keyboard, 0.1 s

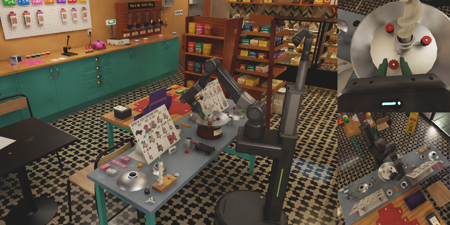R 281 956 2061, 60 79 -14, -22 0 -97, 35. Base. Camera 1093, 0 41 91, 100 0 0

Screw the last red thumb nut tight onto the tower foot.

> a1 w1 x35
